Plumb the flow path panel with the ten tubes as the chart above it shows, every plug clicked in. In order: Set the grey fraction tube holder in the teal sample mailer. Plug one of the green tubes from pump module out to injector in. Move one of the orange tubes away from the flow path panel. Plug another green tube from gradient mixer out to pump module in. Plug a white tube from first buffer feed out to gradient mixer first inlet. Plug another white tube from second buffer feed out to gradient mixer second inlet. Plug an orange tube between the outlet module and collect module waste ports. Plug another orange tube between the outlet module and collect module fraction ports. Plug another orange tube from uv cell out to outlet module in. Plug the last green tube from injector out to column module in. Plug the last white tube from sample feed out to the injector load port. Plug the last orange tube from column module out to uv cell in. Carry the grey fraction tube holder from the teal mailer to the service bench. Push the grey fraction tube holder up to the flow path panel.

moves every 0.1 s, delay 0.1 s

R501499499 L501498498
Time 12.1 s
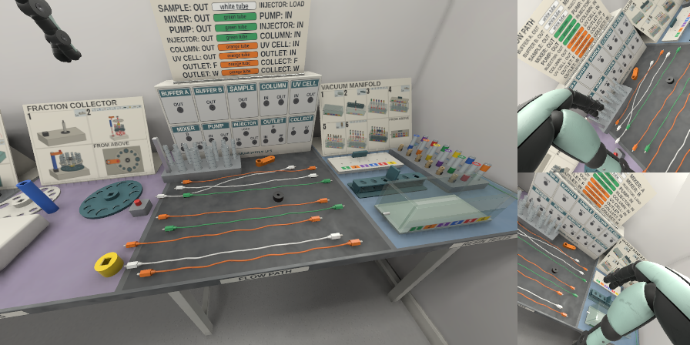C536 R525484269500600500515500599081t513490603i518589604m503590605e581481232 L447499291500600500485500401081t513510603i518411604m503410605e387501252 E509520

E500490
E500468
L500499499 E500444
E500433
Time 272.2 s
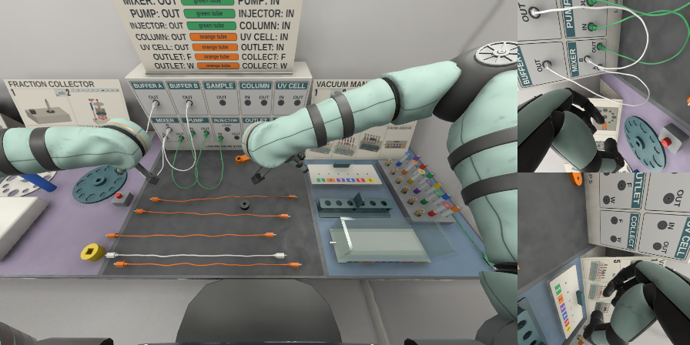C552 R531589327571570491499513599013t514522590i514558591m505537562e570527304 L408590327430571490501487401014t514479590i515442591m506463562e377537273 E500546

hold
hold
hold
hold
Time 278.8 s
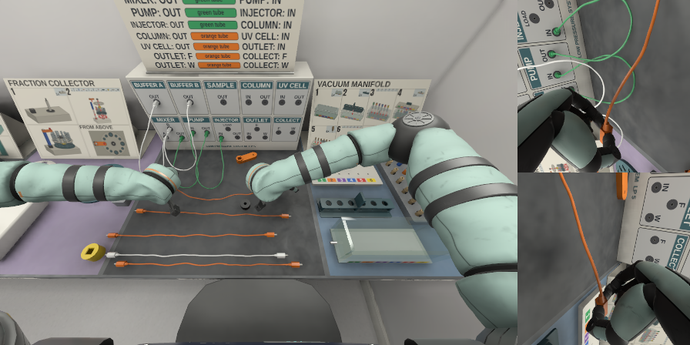C552 R530612329575567504479518596004t515527590i515549591m505538553e571549307 L426608329427567513465480408004t515473590i516451591m506462553e382548282 E500546

R502465504497485497500t501511495i502491495 L533461506495516503500
R502467505497485497500t501512494i502489494 L534463507495516502500t501491496i501508496
R503470505498486497500t501514493i502488493 L536469508494517501500t500492497i501507497
R504474505498486497500t501512494i502489494m500500499 L537475508494517501500t500492496i501507496
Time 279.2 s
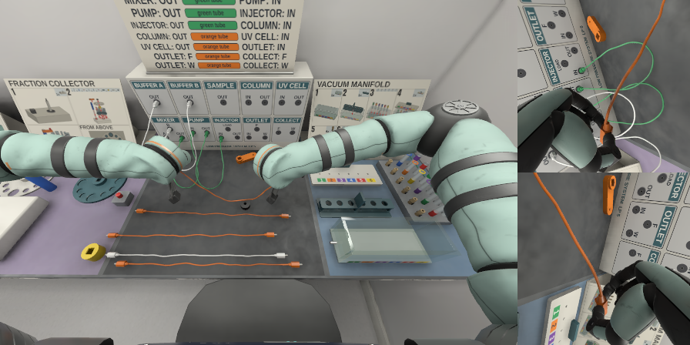C552 R531597332575564518459523588004t515527590i515549592m505538553e579544304 L441593333430567526444471422004t515473591i516451592m506462553e388540288 E500546

R503477505497485497500t501511495i502490495 L538481509495517501500t501490495i501509495
R503481506497485497500t501512494i502489494 L539486510496517501500t501489494i502510494
R503484507497486497500t501513493i500488493 L540493511496518501500t502487493i503512493
R503487507497486497500t501515492i500487492 L540498512497518501500t502486492i503513492
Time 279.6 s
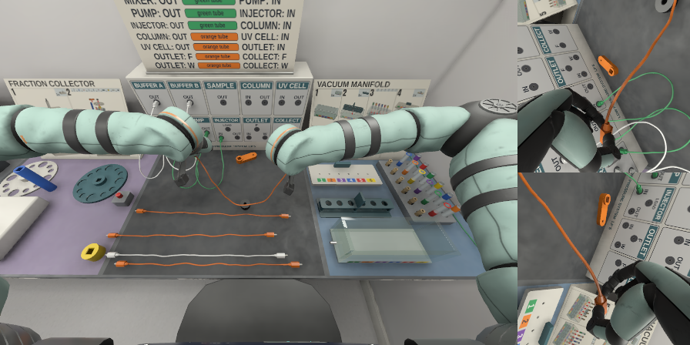C552 R531589336572562531442529576003t515528590i519548592m505538552e587544302 L458587338437567539426465442004t515473591i515451592m506462553e397539295 E500546

R503490507498485497500i499486491 L540504512497518501500t502484491i503514491
R503493507498485497500t502515491 L541509513498518500500
R503496508497485497500i503486491 L541512513499517500500
R503499509497485497500t502514492i502487492e513513493 L541514513500517501500
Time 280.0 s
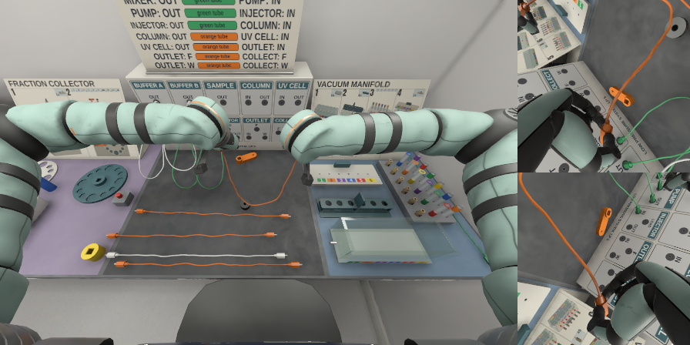C552 R532586340566561545427535559003t514528591i515549592m505538552e593546299 L476591344448568551414462465003t515473591i516451592m506462553e408545302 E500546

R503501509498485497500t503515491i503486491 L541515514500518501500
R503503509498485497500 L540516514500518501500
R503505509497485497500 L540516515501517501500
R503507509497485497500t501514492i502487492 L538518518501516501500
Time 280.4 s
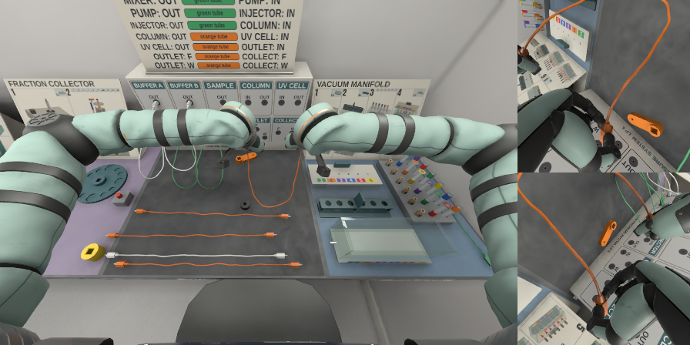C552 R534588345557560556418541540003t516528591i515549592m505538552e598551295 L495598351462567563409459489003t515473591i516451592m506462553e420553306 E500546

R503507510497485497500t501515491i503486491 L530523524501514500500
R503506510497485497500 L520528531502510500500
R502507509497485498500t501514492i502487492 L510531536503505500500
R502506509498486498500t501515491i502486491 L502531537503501500500
